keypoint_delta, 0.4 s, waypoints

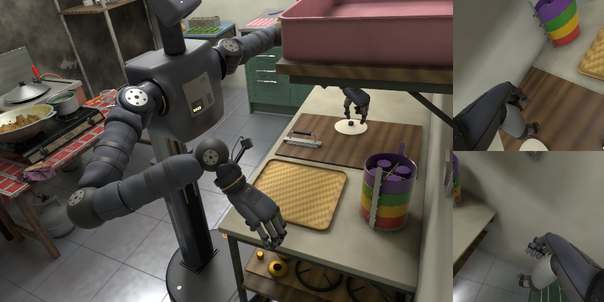R 8 587 541, 0 100 0, 80 0 -60, 47, tips 15 16 124, 21 78 125, 4 79 125, -12 79 122, -28 81 109. L 421 691 1180, 3 100 8, -65 -4 76, 27, tips 15 -17 125, 15 -76 126, 7 -44 74, -10 -41 66, -21 -39 60. Base. Camera 833, -8 55 83, 99 14 0

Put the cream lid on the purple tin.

R500500500497500502504500497t500500500i500500500m500500500r500500500l500500500 L541560656511502496476498467t500500500i500500500m500500500r500500499l500500500 B500500500
